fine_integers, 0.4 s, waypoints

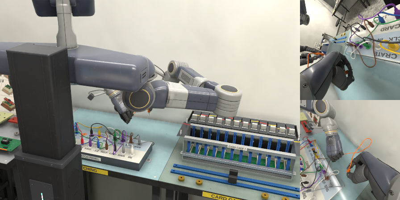R 434 -138 186, -34 27 -90, 84 53 -16, 0, tips 11 38 123, 17 56 126, 7 45 63, -10 43 56, -22 42 51. L 453 -21 82, 25 -20 -95, 61 80 -1, 0, tips 18 -38 106, 20 -52 107, 7 -45 63, -10 -42 56, -22 -42 51. Base. Camera -829 -551 787, 88 28 -39, 31 -95 1
43422,-13806,18608,-13452,-23408,-884,0,1067,3787,12309,1726,5621,12559,691,4504,6253,-984,4259,5594,-2211,4187,5093,45296,-2072,8244,9019,26774,-1629,0,1783,-3781,10572,1985,-5180,10748,674,-4458,6286,-1009,-4241,5601,-2193,-4225,5111,0,0,0

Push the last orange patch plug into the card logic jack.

38906,2127,18009,-13497,-23280,-895,25,1843,6420,11086,2134,2715,11049,690,4507,6245,-993,4276,5583,-2177,4190,5082,46375,14256,9516,9825,23247,-3387,0,1775,-4151,10340,1999,-4793,10484,676,-4466,6287,-1062,-4193,5651,-2156,-4224,5109,-4,-3,0
